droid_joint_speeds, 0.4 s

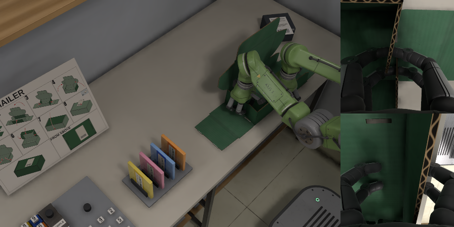R joints -22 1 27 72 44 -124 -115, 461 -39 1, -1 1 -100, -100 0 1, 48, tips 19 -32 131, 18 32 131, -18 32 130, -18 -34 131. L joints -9 7 30 62 44 -125 -38, 527 128 23, -1 0 -100, 1 100 0, 0, tips 19 -5 136, 18 -18 137, -18 -7 133, -18 7 134. Torso joints 751. Base. Camera 24 961 1237, 44 -41 -80, -68 -73 0

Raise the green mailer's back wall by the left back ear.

[0.00, 0.01, -0.01, -0.01, 0.00, 0.00, 0.00, 0.62, -0.003, 0.000, -0.001, 0.000, 0.000, 0.000, 0.000, 0.000, 0.000, 0.000, 0.003, 0.000, 0.00, 0.04, -0.09, -0.04, -0.08, 0.14, -0.08, 1.00, -0.004, 0.031, 0.023, 0.000, 0.000, 0.000, 0.000, 0.000, 0.000, 0.000, 0.000, 0.000, -0.001, 0.000, 0.000, 0.000]
